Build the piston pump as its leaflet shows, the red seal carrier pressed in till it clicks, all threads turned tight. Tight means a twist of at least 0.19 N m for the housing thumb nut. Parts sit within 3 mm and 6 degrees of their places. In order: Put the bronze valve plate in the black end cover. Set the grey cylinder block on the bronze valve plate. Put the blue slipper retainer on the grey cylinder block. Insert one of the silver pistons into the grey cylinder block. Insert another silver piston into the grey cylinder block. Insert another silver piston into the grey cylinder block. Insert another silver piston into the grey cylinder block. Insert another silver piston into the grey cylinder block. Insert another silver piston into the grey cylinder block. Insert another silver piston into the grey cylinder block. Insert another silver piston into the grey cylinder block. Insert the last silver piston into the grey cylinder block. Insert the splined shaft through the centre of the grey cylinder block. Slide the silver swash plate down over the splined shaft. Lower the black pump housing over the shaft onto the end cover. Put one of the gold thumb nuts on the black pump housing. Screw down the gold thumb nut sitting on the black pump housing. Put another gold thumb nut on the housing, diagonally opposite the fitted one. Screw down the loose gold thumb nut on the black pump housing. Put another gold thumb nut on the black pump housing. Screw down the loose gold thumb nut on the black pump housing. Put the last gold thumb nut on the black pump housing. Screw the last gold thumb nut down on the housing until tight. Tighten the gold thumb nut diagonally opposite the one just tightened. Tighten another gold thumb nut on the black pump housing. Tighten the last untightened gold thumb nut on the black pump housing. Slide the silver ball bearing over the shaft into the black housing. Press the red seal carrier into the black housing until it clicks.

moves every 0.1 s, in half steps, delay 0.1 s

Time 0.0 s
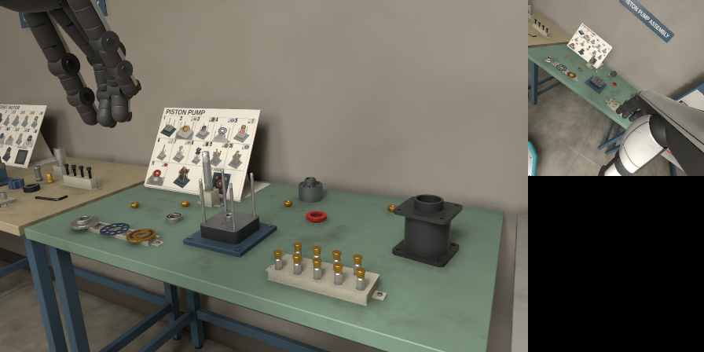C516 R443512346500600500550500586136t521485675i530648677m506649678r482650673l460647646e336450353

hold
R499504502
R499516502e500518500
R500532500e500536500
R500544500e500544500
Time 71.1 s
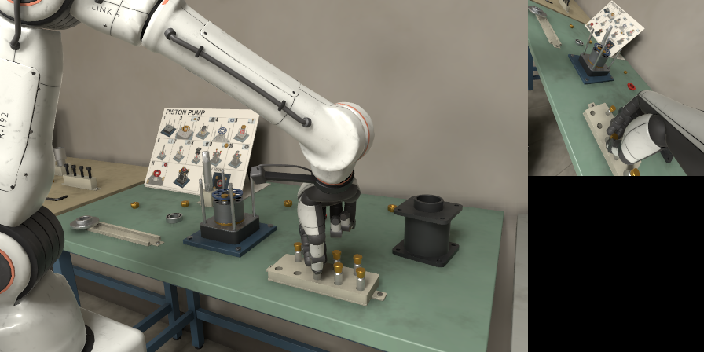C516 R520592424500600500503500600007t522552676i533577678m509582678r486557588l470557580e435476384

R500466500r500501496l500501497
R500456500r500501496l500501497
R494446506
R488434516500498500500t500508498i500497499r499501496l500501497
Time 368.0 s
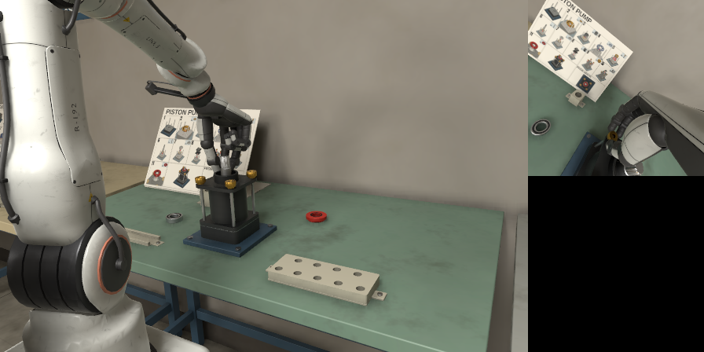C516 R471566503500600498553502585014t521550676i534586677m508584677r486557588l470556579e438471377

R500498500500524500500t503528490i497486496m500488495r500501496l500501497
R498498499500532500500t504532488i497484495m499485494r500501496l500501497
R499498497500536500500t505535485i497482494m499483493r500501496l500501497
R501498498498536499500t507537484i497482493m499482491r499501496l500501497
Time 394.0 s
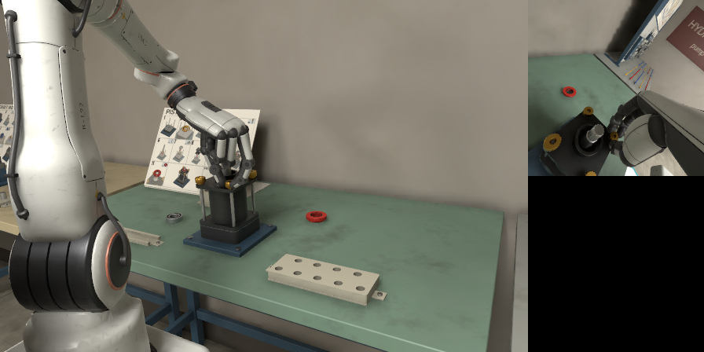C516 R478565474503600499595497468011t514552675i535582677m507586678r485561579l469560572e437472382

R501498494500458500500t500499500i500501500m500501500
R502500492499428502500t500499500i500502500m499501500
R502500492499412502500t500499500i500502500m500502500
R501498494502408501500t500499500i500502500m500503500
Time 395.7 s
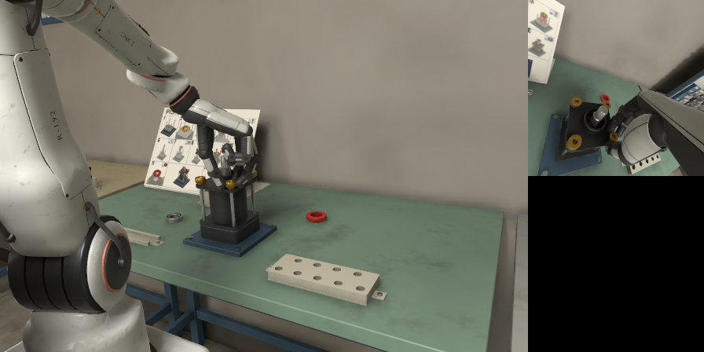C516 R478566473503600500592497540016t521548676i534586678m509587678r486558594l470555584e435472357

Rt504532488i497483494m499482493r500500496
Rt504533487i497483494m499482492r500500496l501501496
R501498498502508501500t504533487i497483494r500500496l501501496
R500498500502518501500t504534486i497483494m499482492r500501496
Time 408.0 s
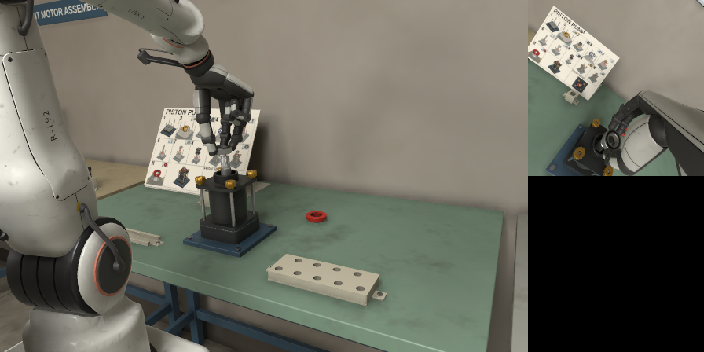C516 R474548488500600500552500585038t520532677i534591678m509592678r485561579l469559572e433472359

R507502504
R505504503501500498500
R503506502
R500510500
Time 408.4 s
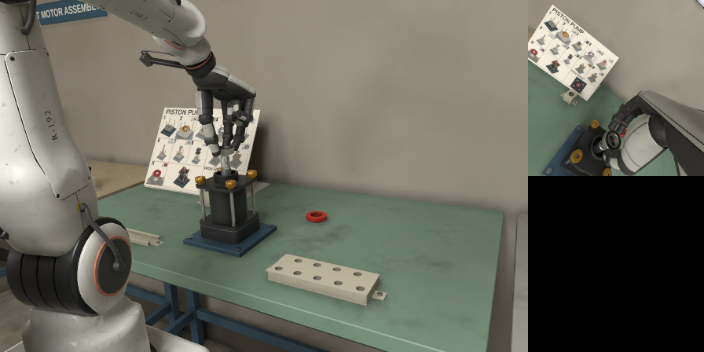C516 R475549489502600501552499585038t519532677i534591678m509592678r485561579l469559572e434472360

R501514498
R501520498
R501524498
R501526498
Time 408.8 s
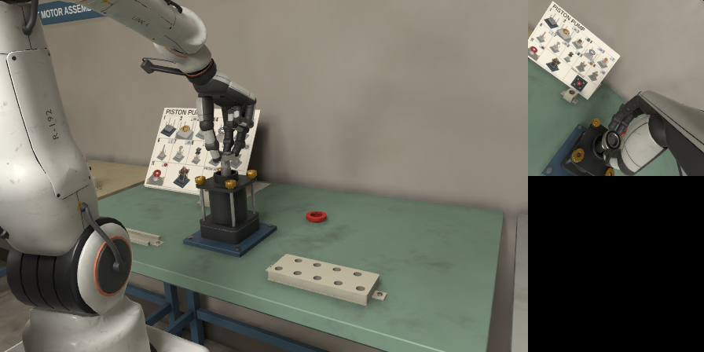C516 R475554489502600500552499585038t519532677i534591678m509592678r485561579l469559572e434472360

R501522498
R499518497
R501516498
R501514498
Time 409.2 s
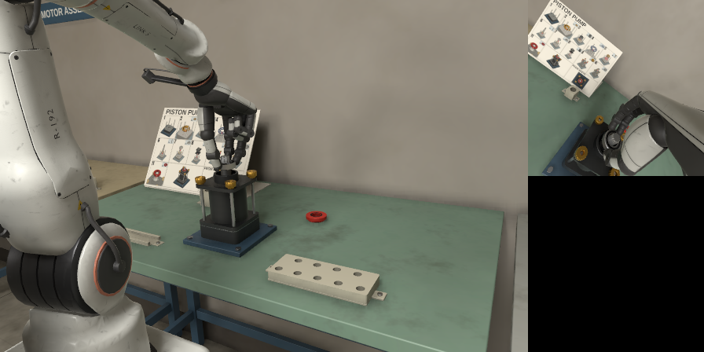C516 R475559489502600501552499585038t519532677i534591678m509592678r485561579l469559572e434472361

R501514498
R501510498t503520496m500490496
hold
hold
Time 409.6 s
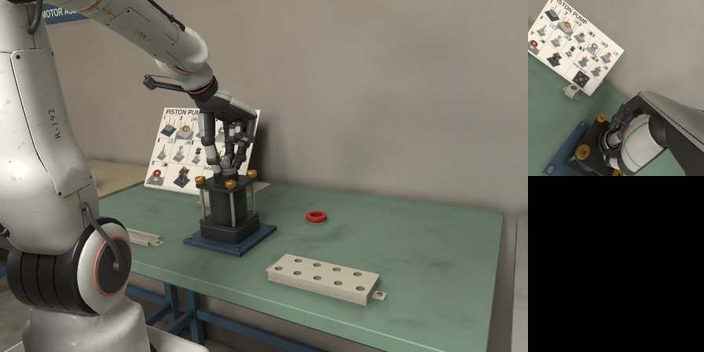C516 R475561489502600501552499585038t520532677i534591678m509592678r485561579l469559572e434472362

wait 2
R498500499t501510499i499495499m500495499
Rt499500500i500499500m500499500
R501498498t500499500i500501500m500501500
Rt500499500i500502500m500502500
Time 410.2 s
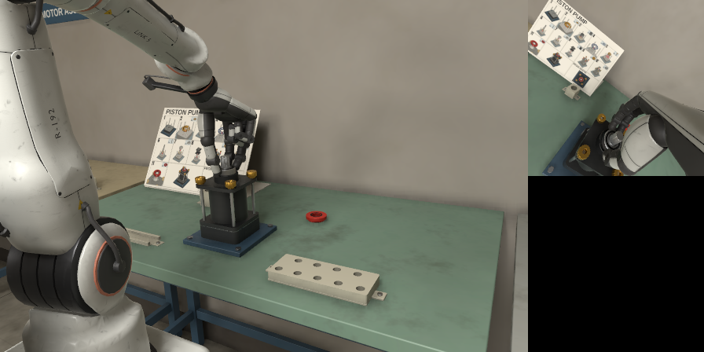C516 R475561490502600501552499585041t520529677i534591678m509592678r485561579l469559572e434472362

Rt500499500i500503500m500503500
Rt500498500i500503500m500503500
Rt501494500i500512500m500511500r500498505l501498505
Rt501490500i500516500m500515500
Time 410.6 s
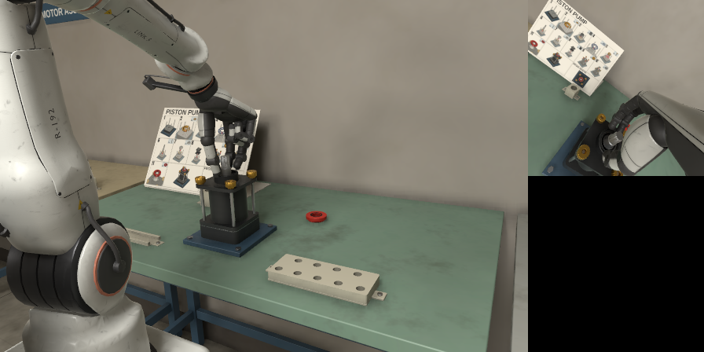C516 R475561489502600501552499585046t520528677i534595678m509596678r485561579l469559572e434472362

Rt501492500i500514500m500513500r500498510l501498508
Rt500497500r500499507l501499506
Rt500501500r500500505l500500504
Rr500500503l500500502
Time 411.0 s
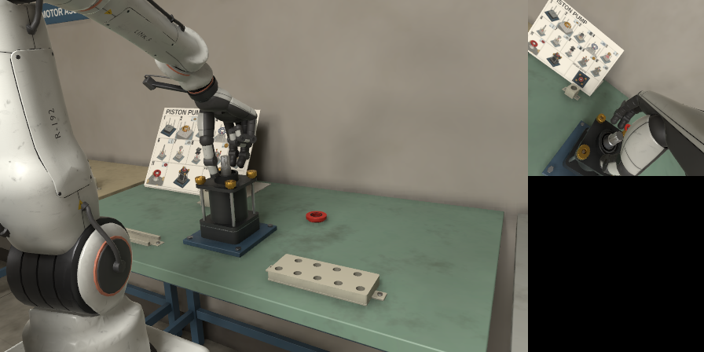C516 R475561489502600501552499585069t521520677i534610678m509611678r486558590l470556581e434472362

Rr500500503l500500502
hold
R501492498r500499502l501499502
R501478498
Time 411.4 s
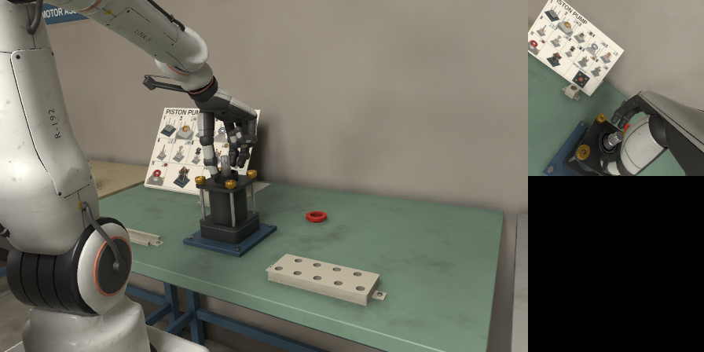C516 R475561489502600501552499585068t521521677i534611678m509611678r486558593l469556584e434472362

R503464499
R504452500
R516450505
R532454509
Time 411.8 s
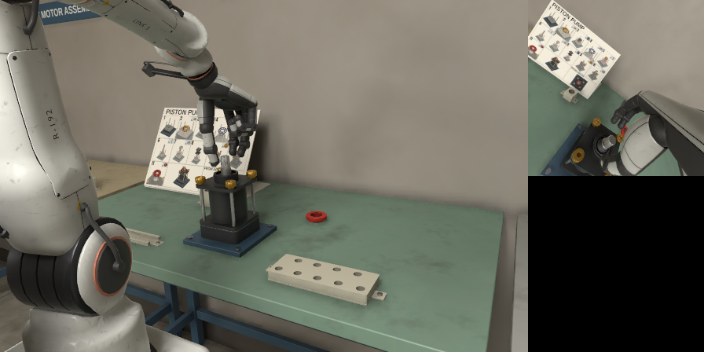C516 R477551490502600501552498585068t521521677i534611678m509611678r486557594l470555584e434472361

R553470517
R572490524
R583512528
R587526530
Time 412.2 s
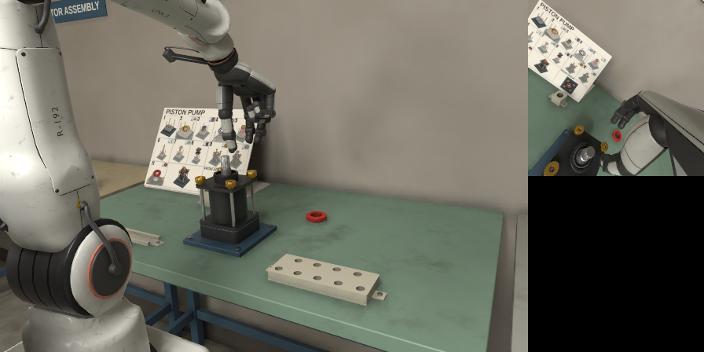C516 R491549495501600500552499586068t521521677i534611678m509611678r486557594l470555584e437471370

R587536530
R586544528503502499500
R584550526
R580554526
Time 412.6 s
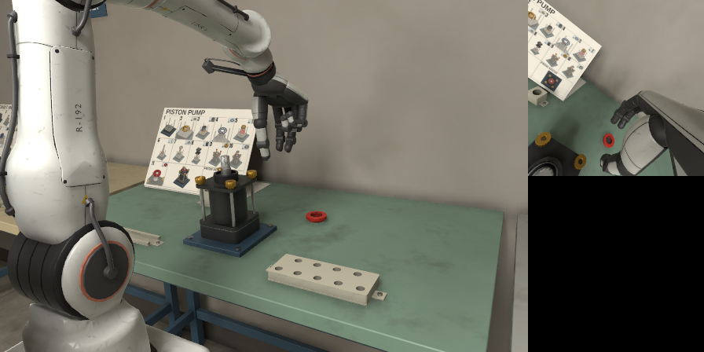C516 R510558502500600500552500585068t521521677i534611678m509611678r486557594l470555584e445473384

R572560524
R566568523
R559578518
R549584515
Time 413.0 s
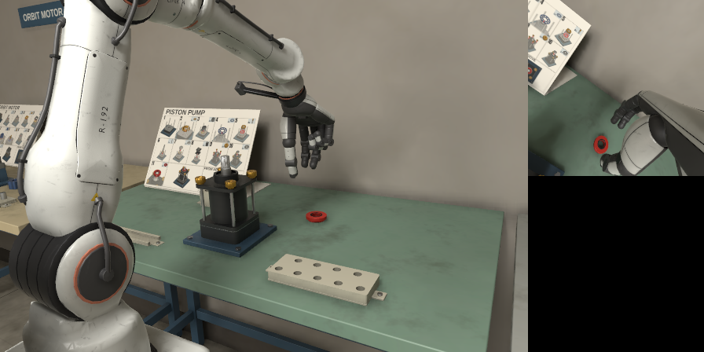C516 R524573507500600500552500585068t521521677i534611678m509611678r486557594l470555584e455477396

R538584511
R524578507
R511568502
R503554499503500499500
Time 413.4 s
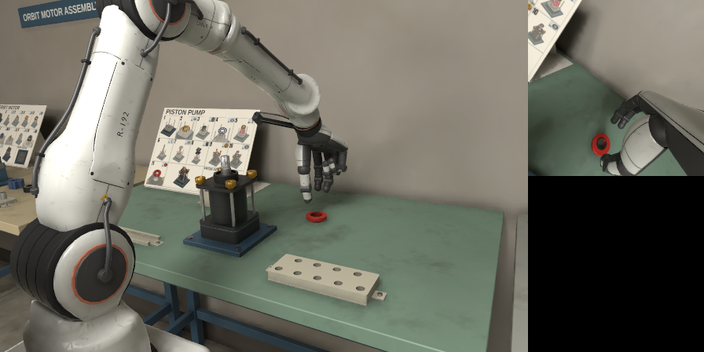C516 R531590509500600500552500585068t521521677i534611678m509611678r486557594l470555584e461482403

R500534500
R498516499
R498502499
hold
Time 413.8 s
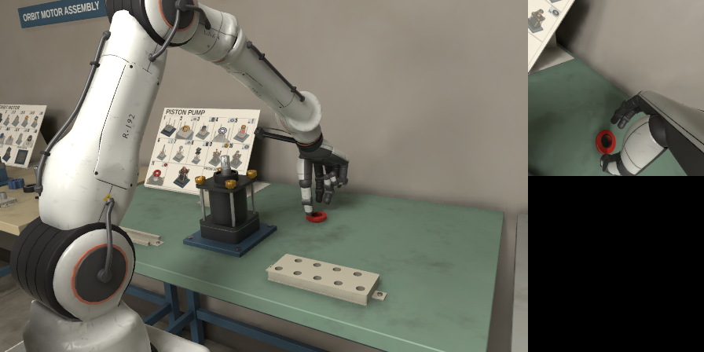C516 R531595509500600501552499585068t521521677i534611678m509611678r486557594l470555584e463483405

hold
R497514498
R495530497
R495534497
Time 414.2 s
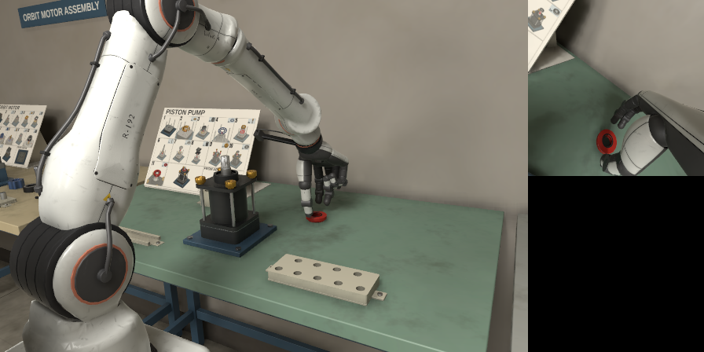C516 R530598509500600501552499585068t521521677i534611678m509611678r486557594l470555584e463483406

R497526498501500498500
R497520498
R497514498
R499508497
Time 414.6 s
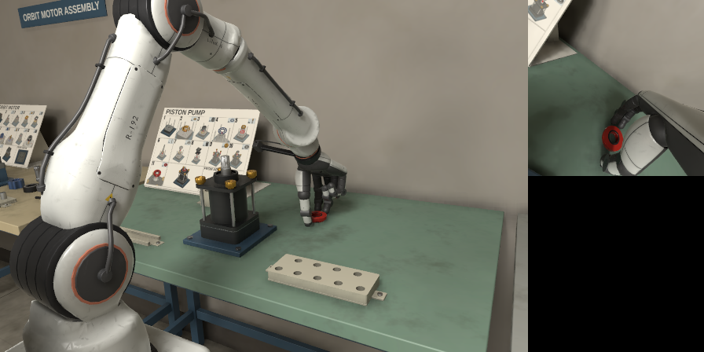C516 R530603509501600501552499585068t521521677i534611678m509611678r486557594l470555584e464484407

R499508497t501501500
Rt501501500
Rt500501499
Rt500503500i500497500m500497500
Rt500505500i500494500m500494500
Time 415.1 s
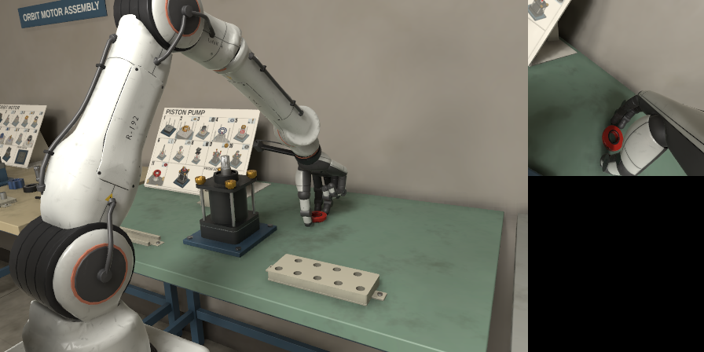C516 R530603509500600501552499585068t521521677i534611678m509611678r486557594l470555584e464485408

hold
Rt500505500i500494500m500494500
Rt500505500i500494500m500494500
Rt500506500i500494500m500494500
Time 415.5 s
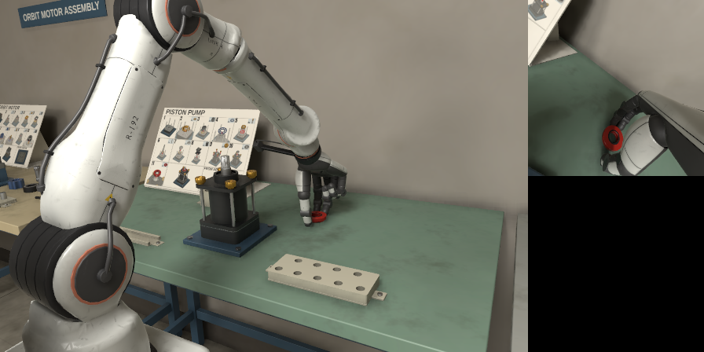C516 R530603509500600500552500585060t521522677i534603678m509604678r486557594l470555584e464484408

Ri500494500m500494500
Rt500507500i500494500m500494500
Ri500494500m500494500
Rt500508500i500494500m500494500
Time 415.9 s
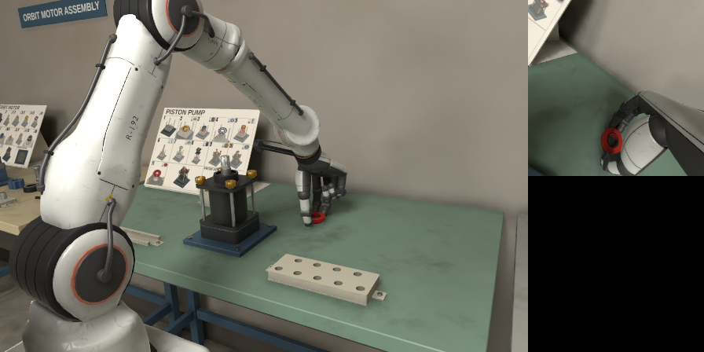C516 R530603509500600500552500585052t521523677i534596678m509596678r486557594l470555584e464484408

Rt500509499i499497499m500497499
Rt501521497i499492498m500493497r500501497l500501497
R498508499t502533493i498488496m499488495r500500496l501501496
Rt503537491i498486495m499486494r500500496
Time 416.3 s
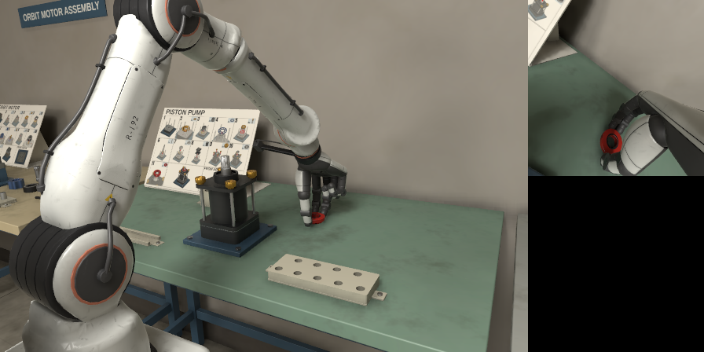C516 R530603509500600500552500585049t521523677i534593678m509594678r486558592l469556583e464484408

R500504500t503537491i498484495m499485494r500500496l501501496
R500494500t503536492m500484494r500500496
R500480500r500501496l501501497
R498460499r500501496l500501497
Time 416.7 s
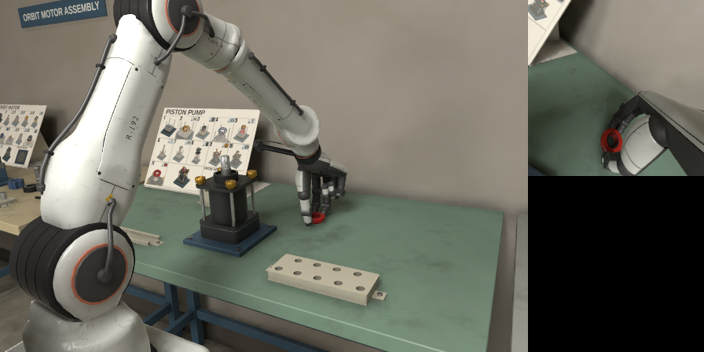C516 R530602509500600500552500585047t521525677i534593678m509594678r486557587l470557578e464484407

R495446497
R490432497r500501496l500501497
R485418494
R474406489r500501497l500501497
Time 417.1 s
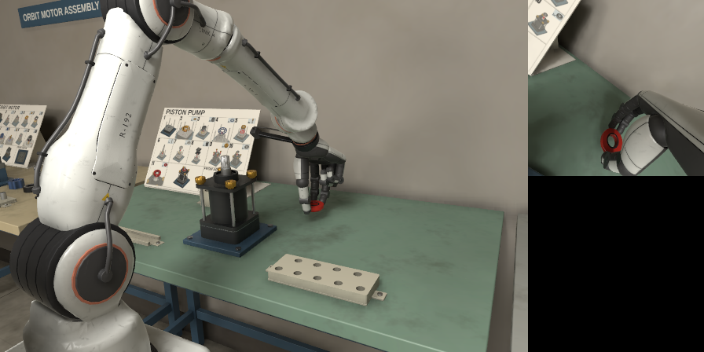C516 R528590509501600502552498585047t521525677i534593678m509594678r486559583l469559575e459480401

R461404484
R449408479r499502498
R440416476
R428424472
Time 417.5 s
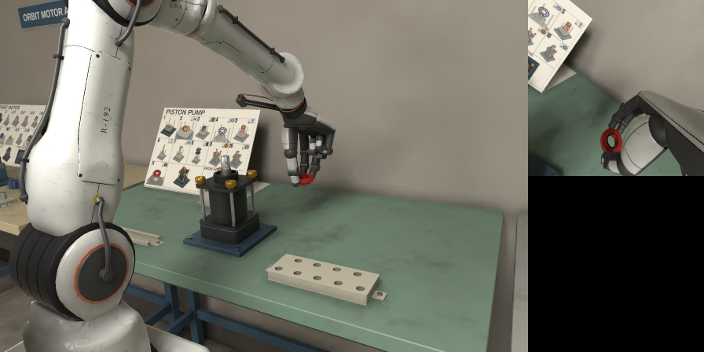C516 R519570505502600502552497585047t521525677i534593678m509594678r486560580l469559572e449474389

R422436468
R414442465
R410450463
R410456463496500502500
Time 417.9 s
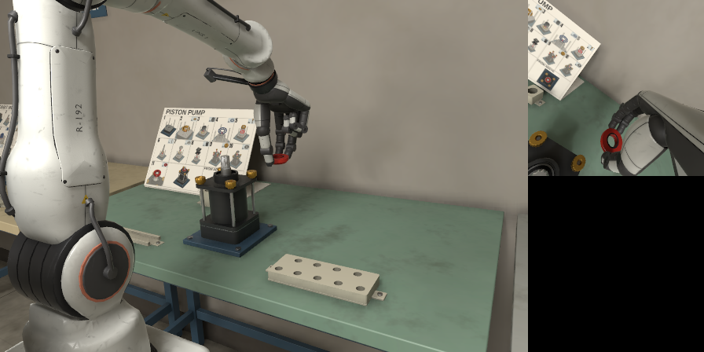C516 R502556499502600503552497585047t521525677i534593678m509594678r485560580l469559572e439471375

R408458462
R417464467
R428472472
R443480478
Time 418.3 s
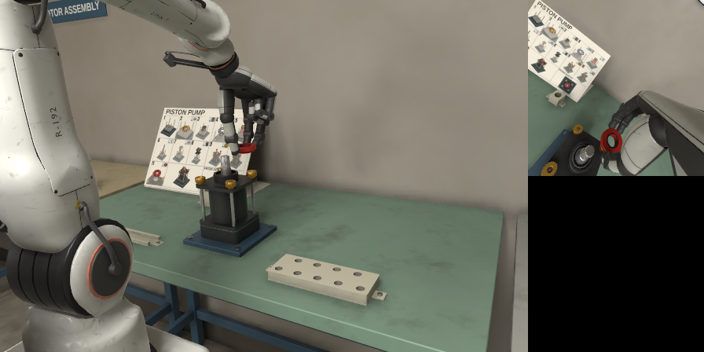C516 R483548492502600502553497585047t521525677i534593678m509594678r485560580l469559572e434472362

R456490481
R470504487
R480514491
R490512497
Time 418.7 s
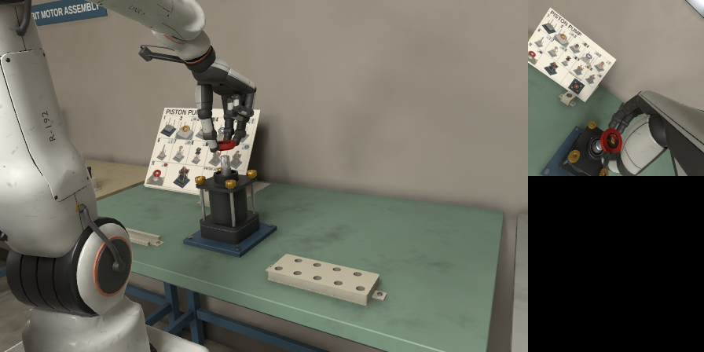C516 R474547488502600501553498585047t521525677i534593678m509594678r485560580l469559572e433472357

R498504499
hold
hold
hold
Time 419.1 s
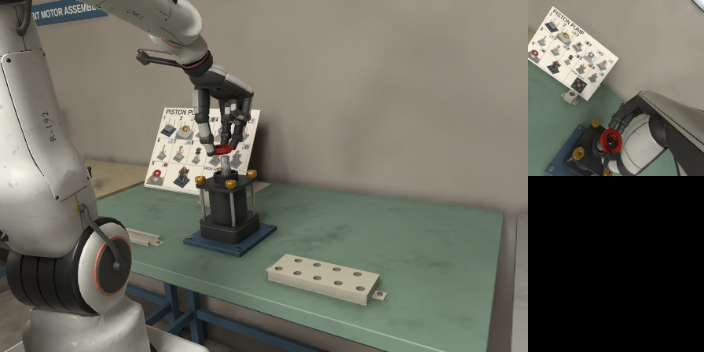C516 R474548488501600501552499585047t521525677i534593678m509594678r485560580l469559572e433472358

R503500502499500502500
R506502506
R508502510497498501500
R507502509
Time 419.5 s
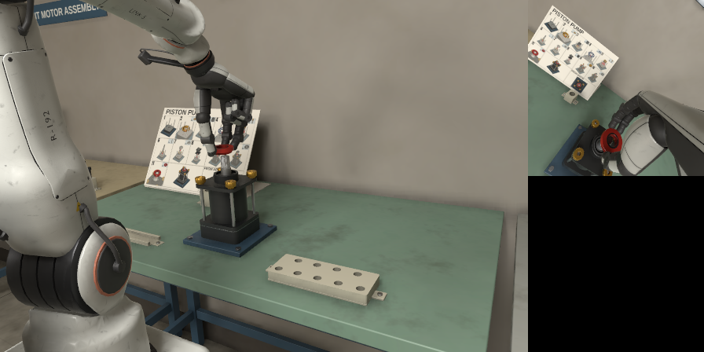C516 R474549489500600500552500585047t521525677i534593678m509594678r485560580l469559572e434472360

R505506503
R503508499
R501512498
R499516497
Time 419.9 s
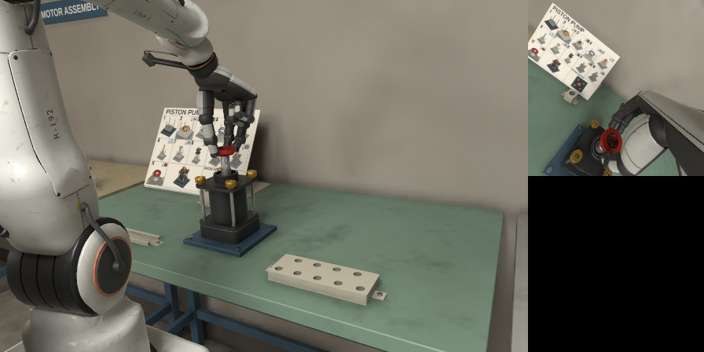C516 R475550490500600499552500586047t521525677i534593678m509594678r485560580l469559572e434472361

R499522497
R501524498
R501522498
R501520498
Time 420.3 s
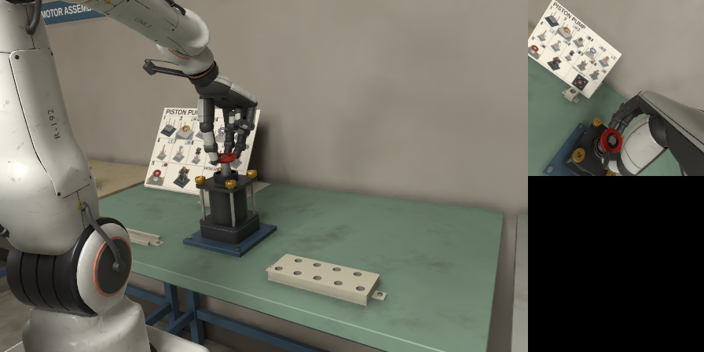C516 R475555490500600499552501586047t521525677i534593678m509594678r485560580l469559572e434472362

R500518500
R500516500
R501512498
R499510497
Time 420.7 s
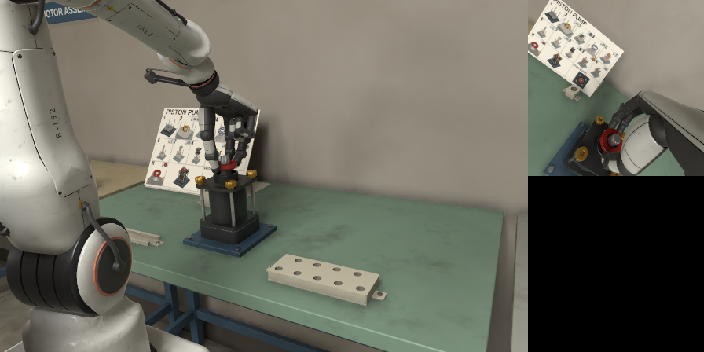C516 R475559490500600499552501586047t521525677i534593678m509594678r485560580l469559572e435471363

R501508498
R501508498
hold
hold
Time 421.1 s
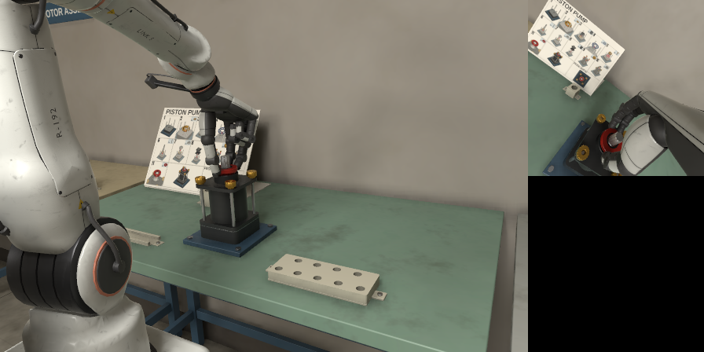C516 R475562490500600499552500586047t521525677i534593678m509594678r485560580l469559572e435471363

hold
R501502498
R501506498
R499508497
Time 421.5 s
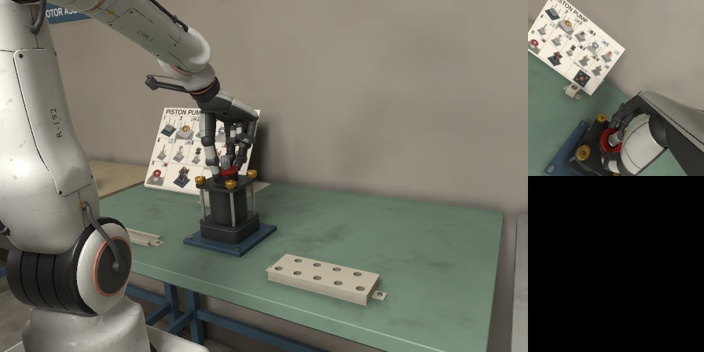C516 R475562490500600499552500586047t521525677i534593678m509594678r485560580l469559572e435471363

R499510497
R501514498
R499516497
R499518497
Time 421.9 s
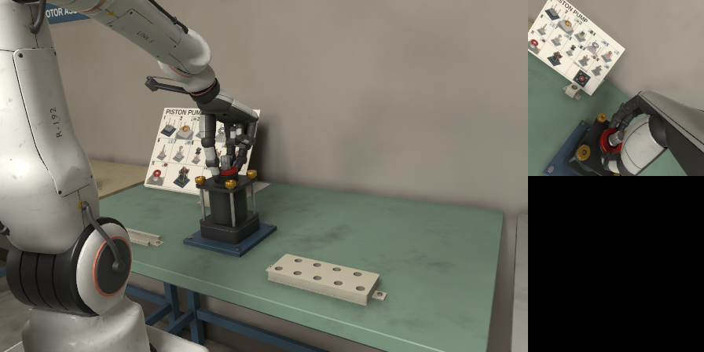C516 R475562490501600500552500586047t521525677i534593678m509594678r485560580l469559572e435471363

R499520497
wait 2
R499512497
R499506497
R499502497
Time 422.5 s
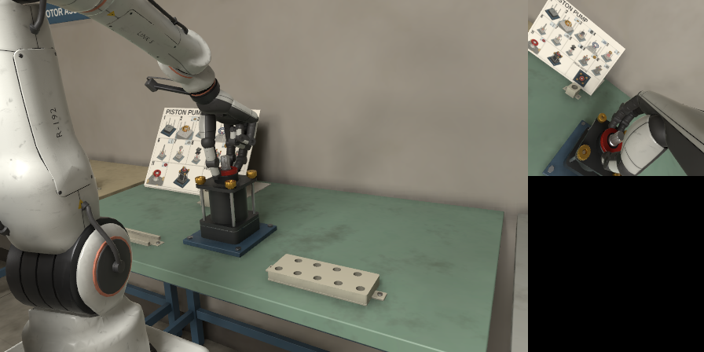C516 R475562490501600500552500586047t521525677i534593678m509594678r485560580l469559572e435471363

R499498497
R501494498
R501492498
hold
R499490497
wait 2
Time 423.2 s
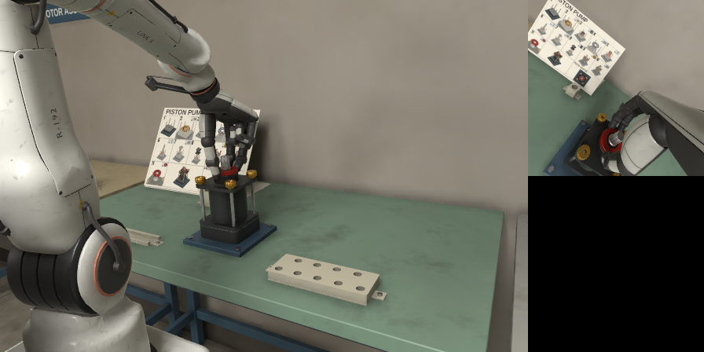C516 R475562490501600500552500586047t521525677i534593678m509594678r485560580l469559572e435472363

R500492500t502527495i498487497m499487496
Rt500509499i499496499m500496499
Rt500499500i500501500m500501500
Ri500502500m500501500
Rt500499500i500502500m500502500
Rt500499500i500503500m500502500
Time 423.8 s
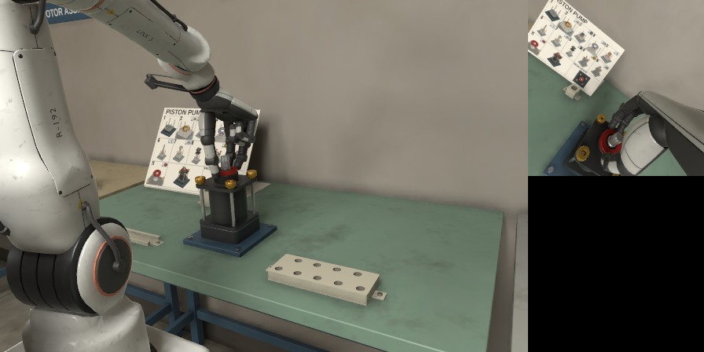C516 R475561490501600500552500586051t521523677i534595678m509596679r485560580l469559572e435471363

Rt500496500i500507500m500507500r500499502l500499502
Rt500493499i500514500m500514499r500498506
Rt500496499r500498505l501497507
Rt500501500i499507500r500498509l501499504
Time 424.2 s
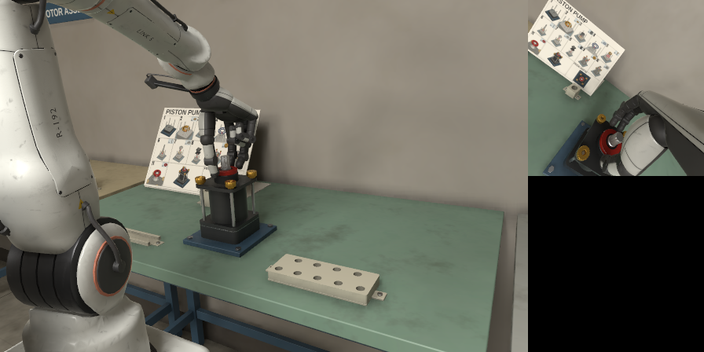C516 R475561490500600499552500586070t521517676i534608678m509609678r486558585l469558575e435471363

R501498498t500504500i499502500m500502500l501498507
R501488498t500505500r500499506l501499506
R499474497
R501462498r500500502
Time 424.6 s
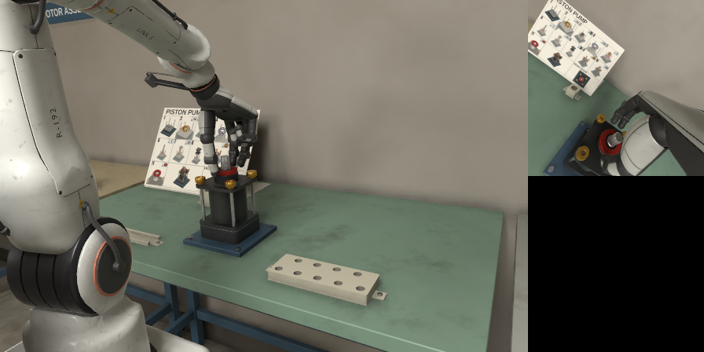C516 R475559490500600499552500586067t521522676i533610678m509611678r486557592l470556583e434472362

R501456498l500500501
R501444498r500500501
R501432498
R501424498
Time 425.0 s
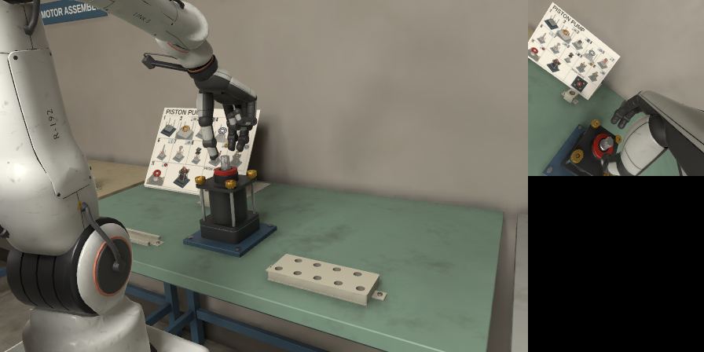C516 R475547490501600500552500586066t521523676i533610678m509611678r486557593l469556584e434472360

R500426500
R502436501
R502452501
R501474498
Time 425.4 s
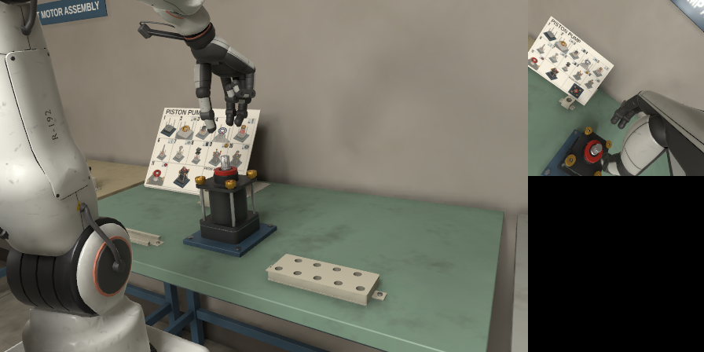C516 R475533490501600500552500586066t521523676i533610678m509611678r486557594l469556584e434472360

R501492498
hold
hold
hold
